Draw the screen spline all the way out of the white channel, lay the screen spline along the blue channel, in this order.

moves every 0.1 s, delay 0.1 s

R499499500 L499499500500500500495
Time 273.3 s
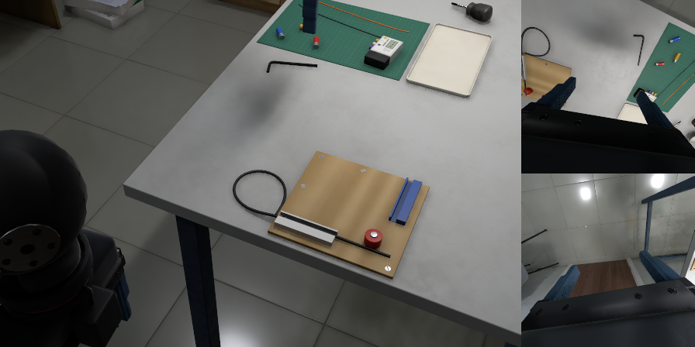C546 R462623314500600500533500594110e345587267 L523628471500600500533500594110e461591580

L497499498
L495499493500501499480
R499498501 L491500483500503499500
L486503473499505499483
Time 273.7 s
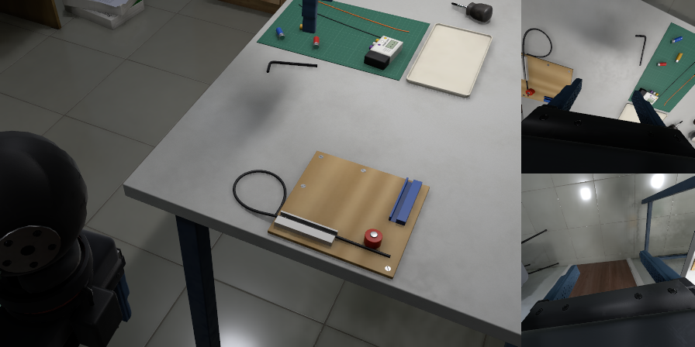C546 R462623314500600500533500594110e345587267 L521628468501600500535500594090e461591579

L481506463499507498500
R499499500 L478509457499508497484e515501472
L478512455499508497500e516503469
L477514455498508498489e516506468
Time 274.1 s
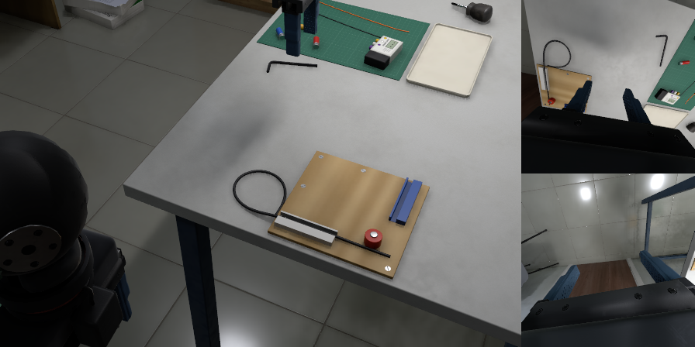C546 R462623314500600500533500594110e346587267 L514632452504600499544499590057e466592571

L477517456498508498500e515508469
L478518457498508498491e515509466
L479520459498508498500e514510466
L478524459498509498495e513511467
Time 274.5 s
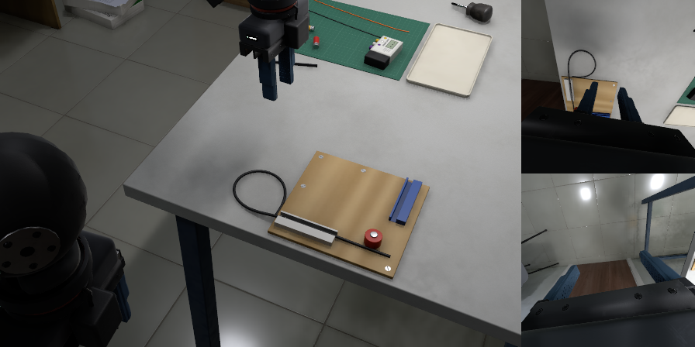C546 R461623314500600500533500594110e346587267 L504640432506600496555500584037e472594559

L480526462498509498500
L481529463498508498497
L483530468498507498500
L486528473498506498500
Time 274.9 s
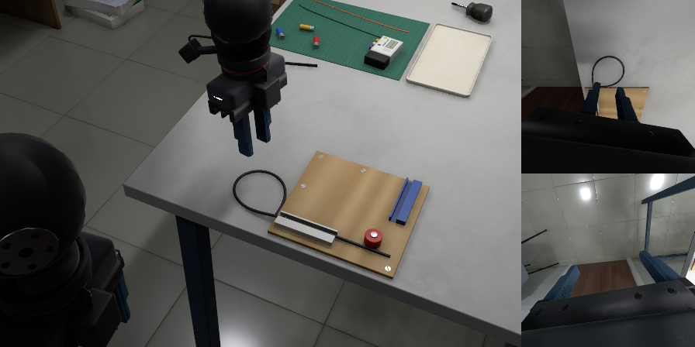C546 R461623314500600500533500594110e345587267 L496653415509599493565500576029e477598546

L489522480498505499500
L493513488498503499500
L496506495
L498501499
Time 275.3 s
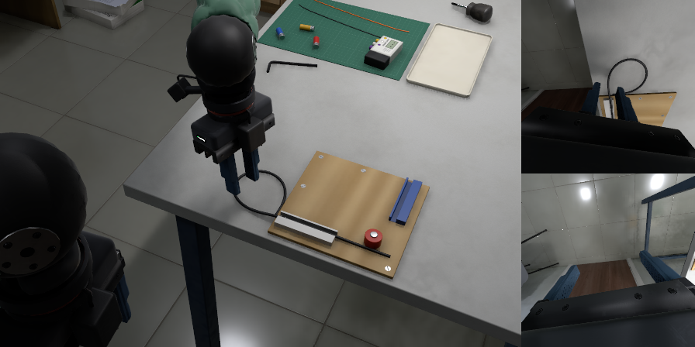C546 R461623314500600500533500594110e346586267 L492662407510599490569500572029e479604539

hold
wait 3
L499498502
L499497503
L499497502500501500500
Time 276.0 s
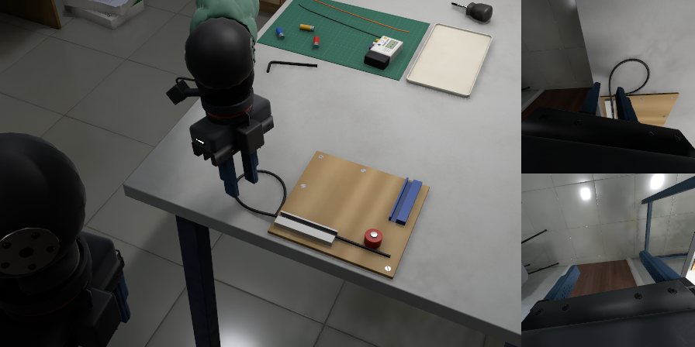C546 R461623314500600500533500594110e346586267 L492662407510599490569500572029e479605539

hold
L499499501500500500500
Le501500495
hold
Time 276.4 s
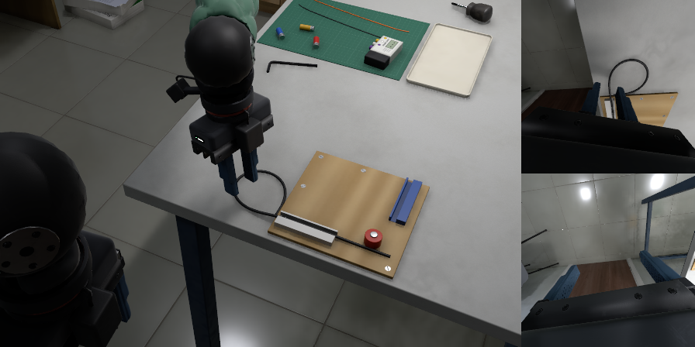C546 R461623314500600500533500594110e345586267 L492662407510599490570500572029e479604539

L500498501
L500501501
L500504501
L500509501500500500495
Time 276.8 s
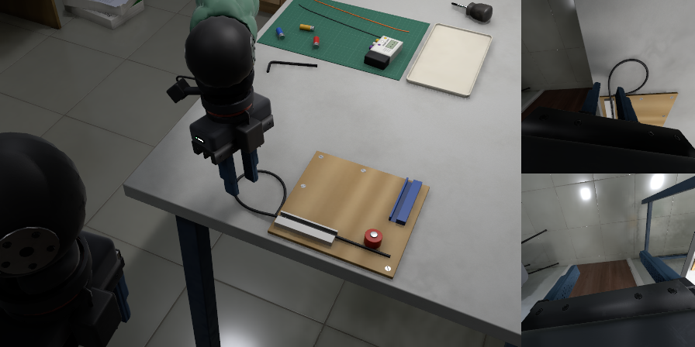C546 R461623314500600500533500594110e345586266 L492662407510599490570500572029e479604539

L500515502
L500518502500500500492
L500517502
L500513502
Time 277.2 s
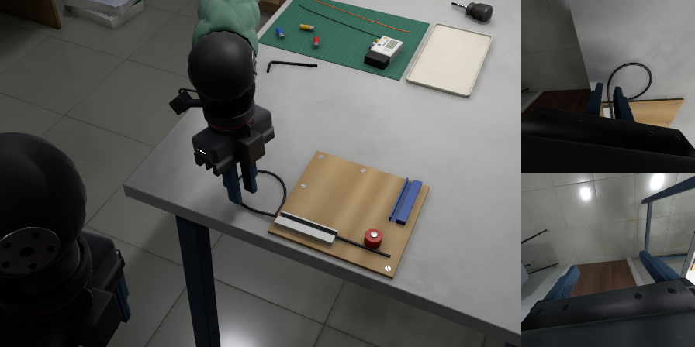C546 R461623314500600500533500594110e345586266 L492668407510599490570500572021e479607539

L500508501
L500504501
hold
hold
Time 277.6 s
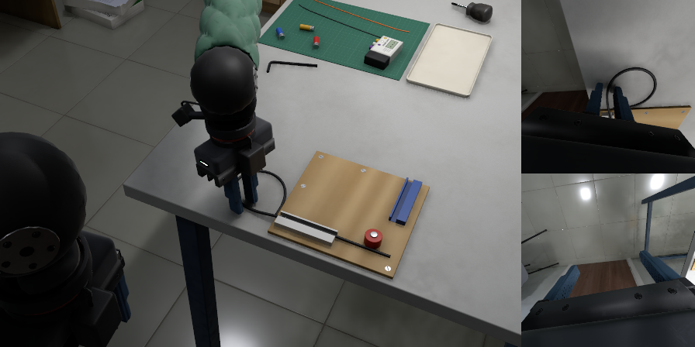C546 R461623314500600500533500594110e345586266 L493673407510599491570500572021e479610539

L499498501500501500493
hold
L499499501
hold
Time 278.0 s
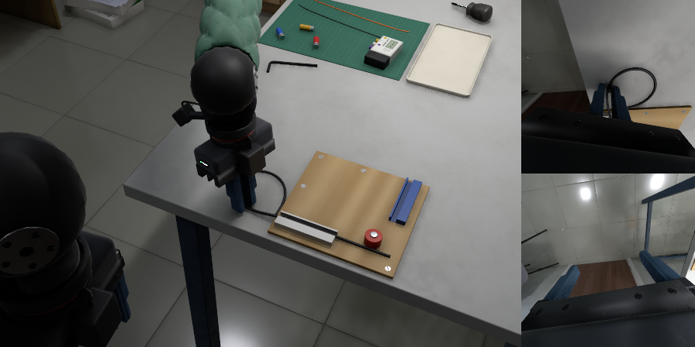C546 R461623314500600500533500594110e345586266 L493673407510599491570500571014e479610539

L499499501499500500486
hold
hold
hold
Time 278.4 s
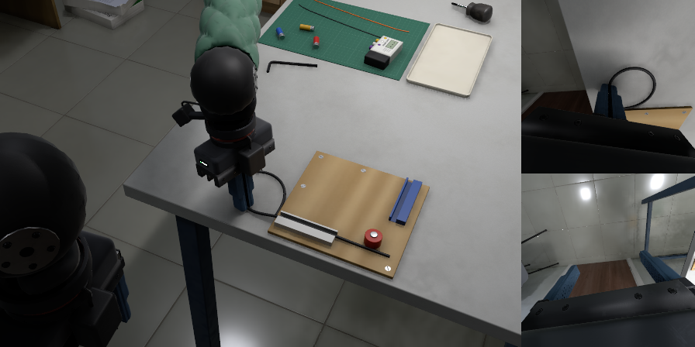C546 R461623314500600500533500594110e345586266 L493673407510599490570500571004e479610539

hold
hold
hold
L499499500
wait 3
L499496502e501497495
L498491502e501495495
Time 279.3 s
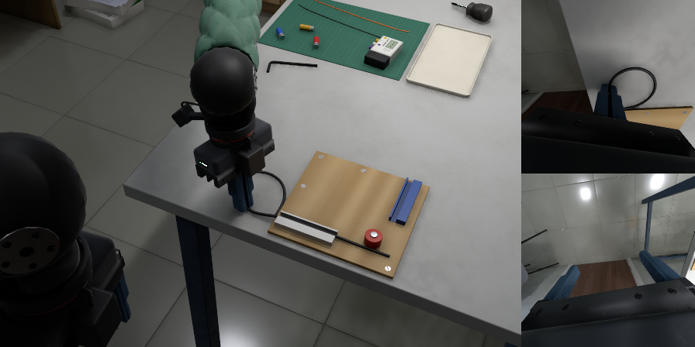C546 R461623314500600500533500594110e345586266 L492673407510599490570500571004e479610539

L497484502
L496477503
L495468504
L495462504501500500500
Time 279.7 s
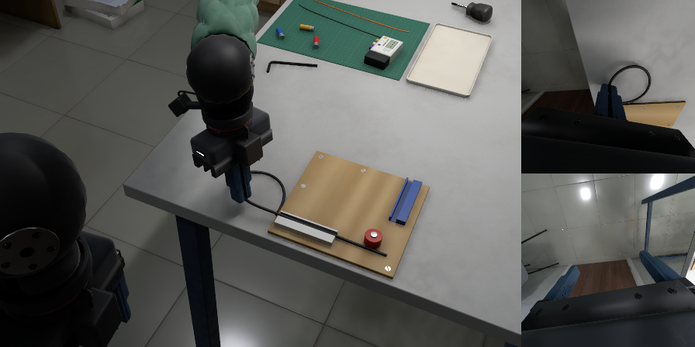C546 R461623314500600500533500594110e345587267 L491667408510599490570500571004e479606540

L496454504501502500500e500480496
L497448504500504500500e499477498
L500447504500506500500e499479498
L503448504500508500500e499482497
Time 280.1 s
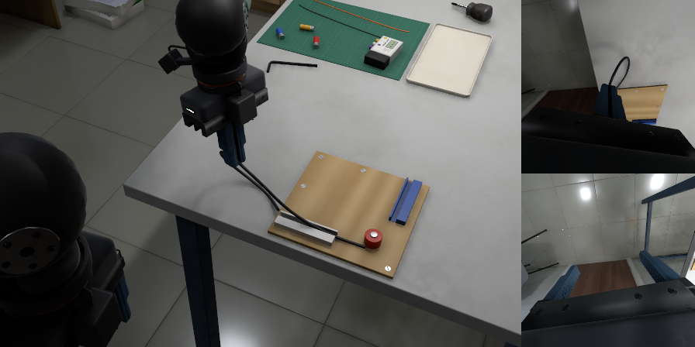C546 R461623314500600500533500594110e346587267 L490648409510599490573500569003e478597541

L507452505500511500500e499484497
L512455506500513500500e498485500
L519461508500515500500
L525468509500517500500
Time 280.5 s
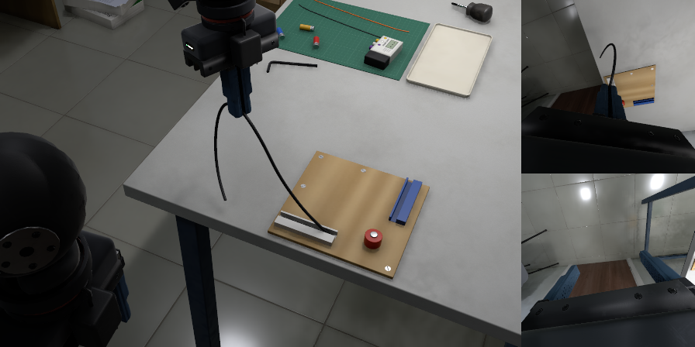C546 R461623314500600500533500594110e346586267 L493628411508599489583500556003e477588542

L532475510500517500500
L538480510500518500500
L542485509500518499500
L543490506500518499500e503502488
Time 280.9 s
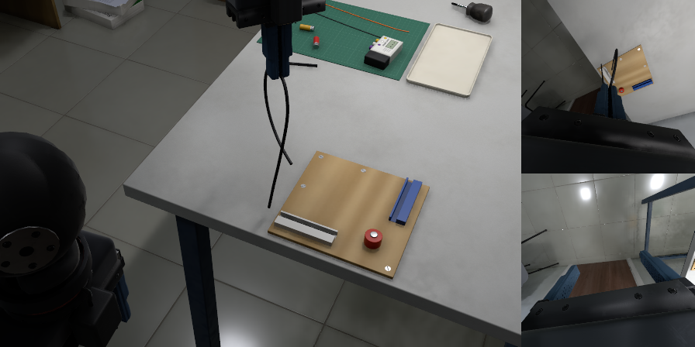C546 R461623314500600500533500594110e346587267 L509615415503599487596501529003e477587542

L544493503500518499500e505501480
L543495500500518499500e506504476
L539498495500518499500e506504472
L537500493500518499500
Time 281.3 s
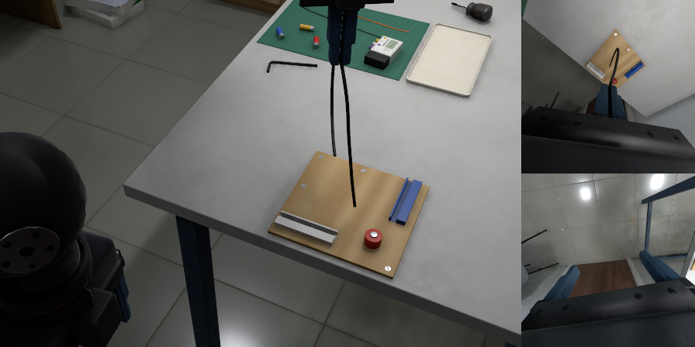C546 R461623314500600500533500594110e345587266 L527613415500599487600500505003e478586537

L534502491500518499500
L532503490500518500500
L528504490500517500500
L523504492499514499500
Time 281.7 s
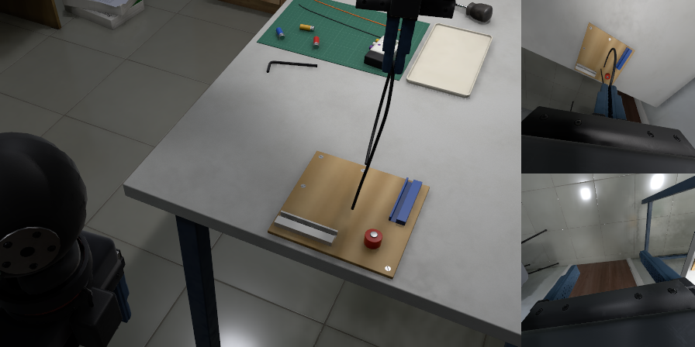C546 R462623314500600500533500594110e345587267 L544615411495599487597501474003e480588522

L519503494499511499500
L515502496500508499500e501501474
L509502497500506499500
L505500499500504499500
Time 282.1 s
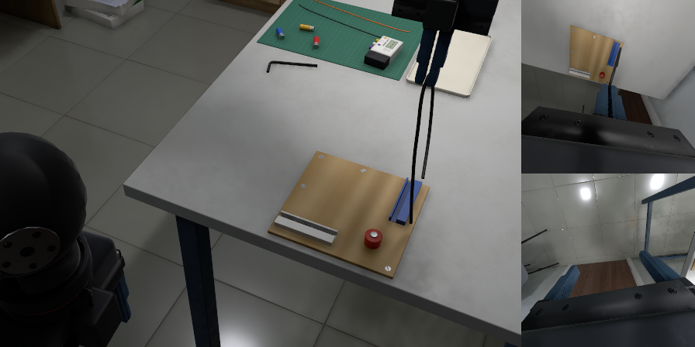C546 R461623314500600500533500594110e345586266 L552616408494599487592501460003e481588515

L502500500
hold
hold
hold
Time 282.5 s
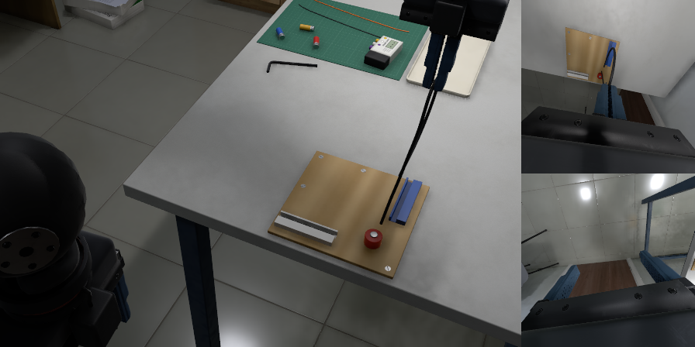C546 R461623314500600500533500594110e345587266 L553617407494599488590500457003e481588514

hold
hold
hold
hold
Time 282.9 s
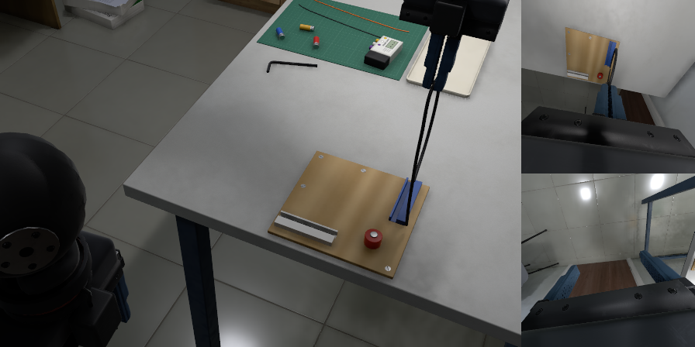C546 R461623314500600500533500594110e345587266 L553617407494599488590500457003e481588514

hold
hold
hold
hold
